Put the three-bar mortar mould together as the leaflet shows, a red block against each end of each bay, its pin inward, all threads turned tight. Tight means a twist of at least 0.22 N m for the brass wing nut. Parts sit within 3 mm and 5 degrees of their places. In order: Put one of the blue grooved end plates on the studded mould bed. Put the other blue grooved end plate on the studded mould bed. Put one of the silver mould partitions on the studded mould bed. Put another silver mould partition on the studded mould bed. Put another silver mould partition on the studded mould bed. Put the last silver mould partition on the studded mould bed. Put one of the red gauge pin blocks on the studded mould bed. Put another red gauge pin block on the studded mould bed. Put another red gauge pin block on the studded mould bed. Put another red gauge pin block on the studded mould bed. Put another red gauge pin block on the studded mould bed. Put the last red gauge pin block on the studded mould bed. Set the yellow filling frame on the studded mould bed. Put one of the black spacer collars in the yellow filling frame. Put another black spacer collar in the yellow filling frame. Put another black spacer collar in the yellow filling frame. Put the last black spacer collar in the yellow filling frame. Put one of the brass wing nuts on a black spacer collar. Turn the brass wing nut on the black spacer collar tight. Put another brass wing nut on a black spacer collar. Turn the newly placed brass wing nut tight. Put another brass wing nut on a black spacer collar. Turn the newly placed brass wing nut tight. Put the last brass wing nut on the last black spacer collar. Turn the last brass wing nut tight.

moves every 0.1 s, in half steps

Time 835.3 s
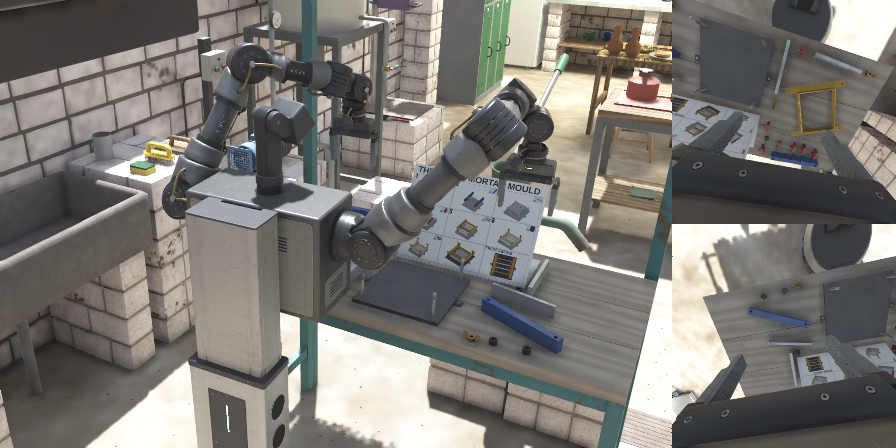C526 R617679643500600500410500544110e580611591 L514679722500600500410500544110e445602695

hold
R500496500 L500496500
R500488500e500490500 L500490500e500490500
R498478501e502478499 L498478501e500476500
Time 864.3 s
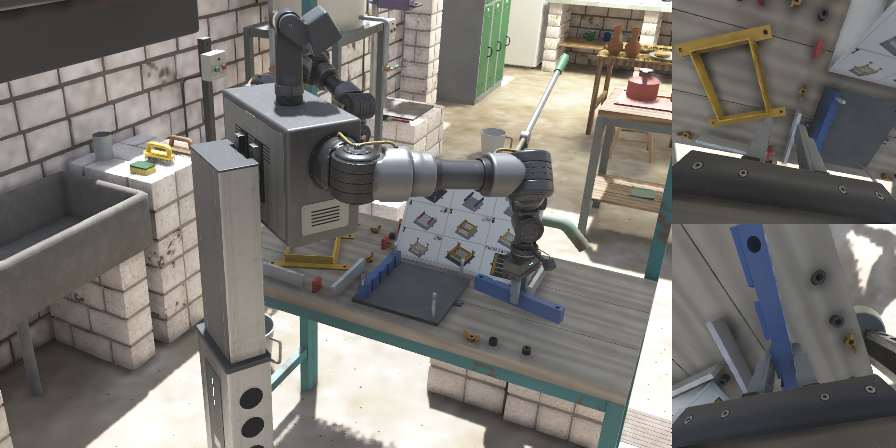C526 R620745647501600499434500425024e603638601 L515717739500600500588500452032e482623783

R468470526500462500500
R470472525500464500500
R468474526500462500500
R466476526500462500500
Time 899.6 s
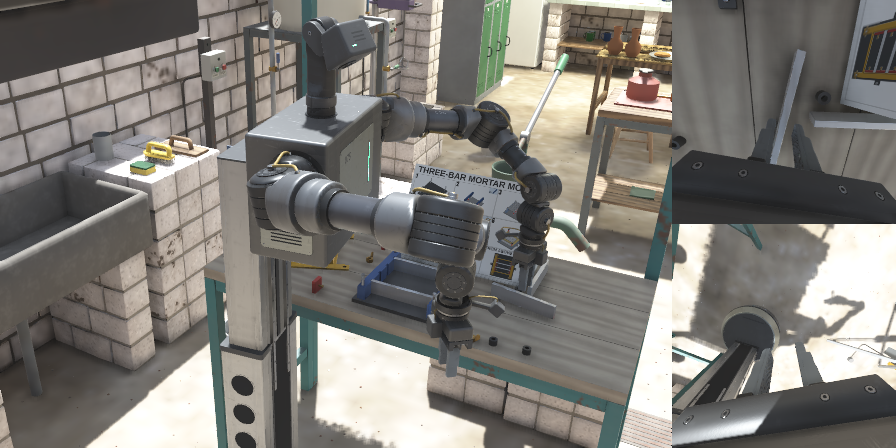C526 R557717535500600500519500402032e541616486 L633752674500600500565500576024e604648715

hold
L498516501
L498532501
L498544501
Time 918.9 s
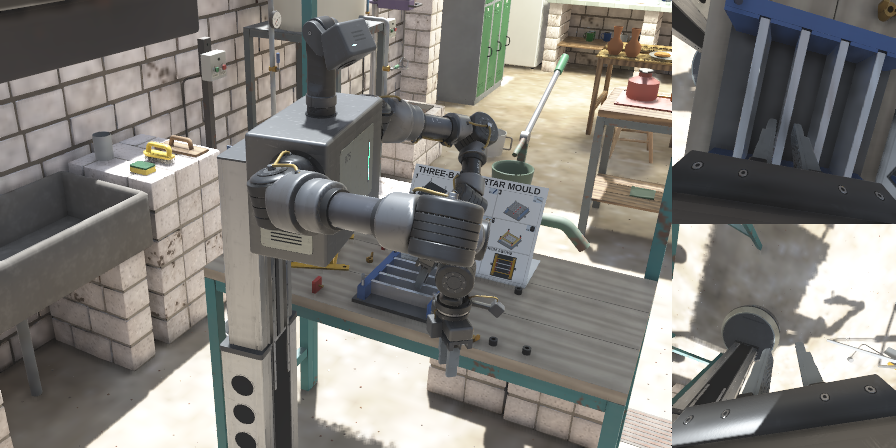C526 R557717536500600500519500402032e541616486 L562755683475596514548500588022e598657722

L508422514499504498500e502442522
L526436541499510496500
L542452563496516495500
L551470577496520493500
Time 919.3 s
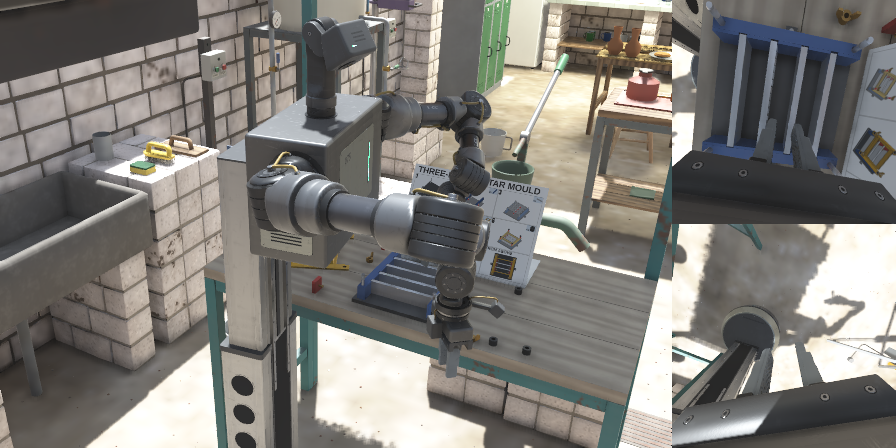C526 R557717535500600500519500402032e541616486 L568741692479597514555500584022e594645732

L554482583496522493500
L557486584493522491500
L555488578493520491500
L549490573496520493500
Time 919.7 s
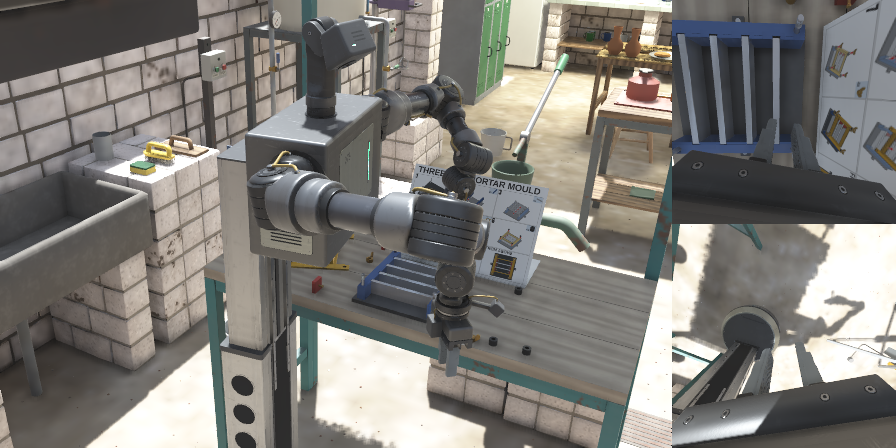C526 R556717536500600500519500402032e541616486 L579738709486598512567500574022e577638749

L544492562496518495500
L537494550496514495500
L524496533497510497500
L511498516
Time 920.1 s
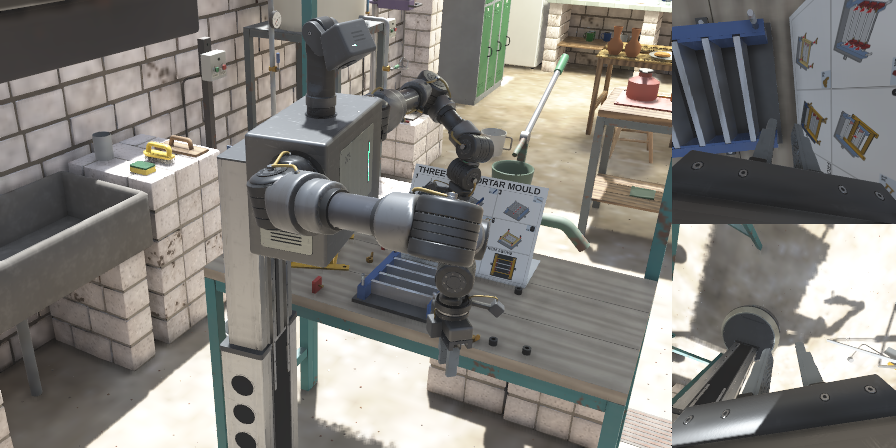C526 R556717536500600500519500402032e541616486 L585737718490599510573500568022e568637755

hold
hold
hold
hold
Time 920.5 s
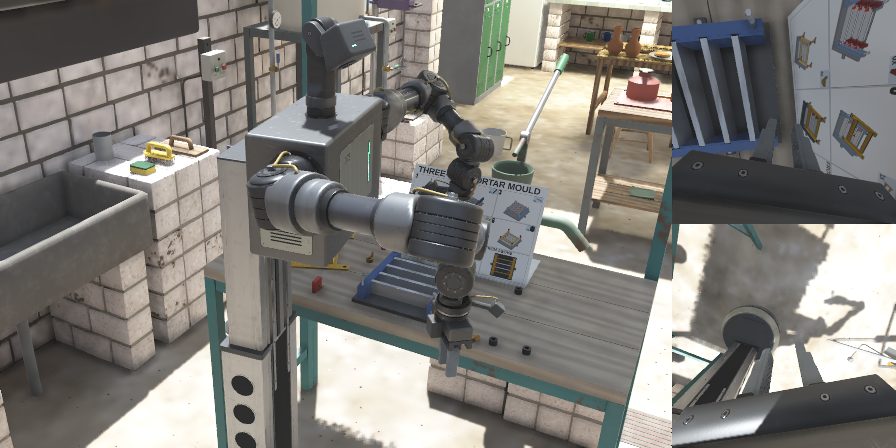C526 R556717536500600500519500402032e541616486 L586737718490599511573500568022e567637755

B496500504
B485500517
L497500503 B471499535
R491494507 B457498551
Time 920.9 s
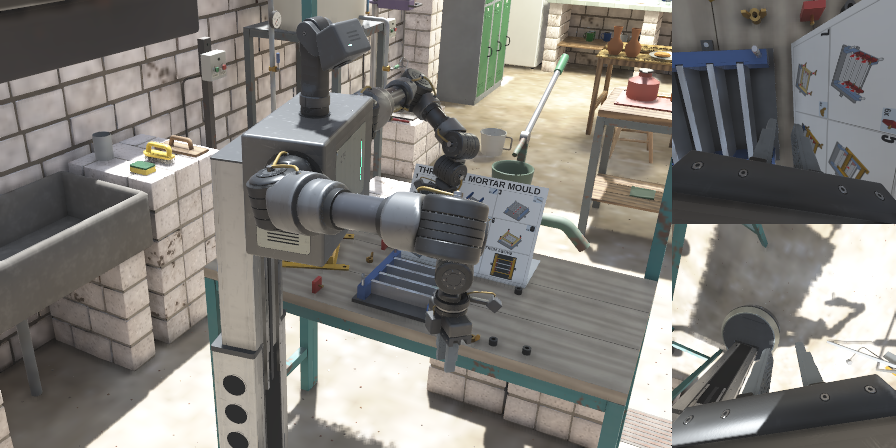C526 R556718543500600501526501404032e541616491 L572737728488599510568500573022e554637761

R489492511 L484498511 B448497560
B445497563
B446497562
B453498553
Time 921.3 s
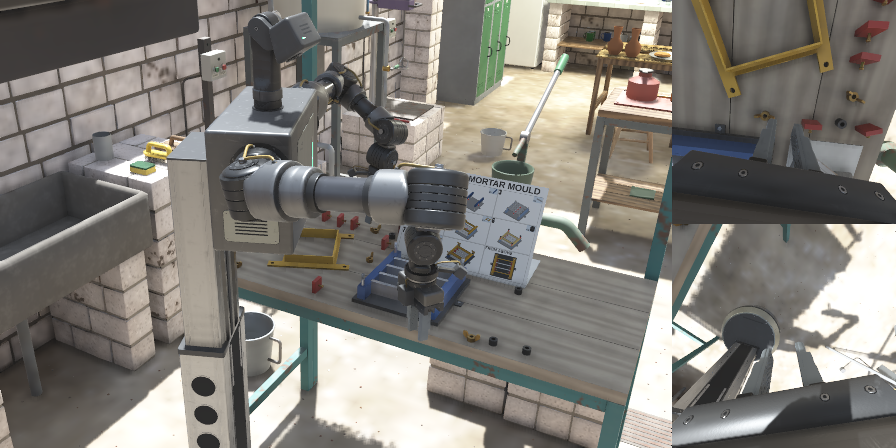C526 R543716567501600500544499410032e542616512 L524737751488599507553500585022e503637779

B464499540
B479499524
R507504496
R507504496 L512502499
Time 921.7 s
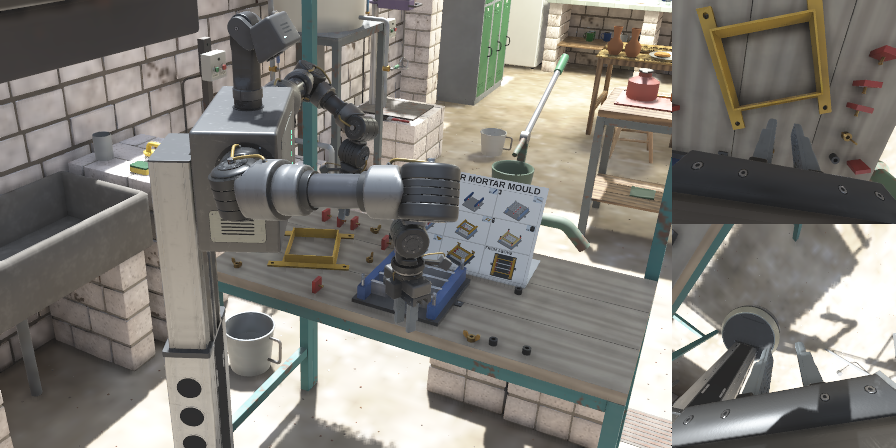C526 R539717572501600500549500413032e541616520 L509737755488599507548500588022e480637784

hold
L503500497
hold
hold
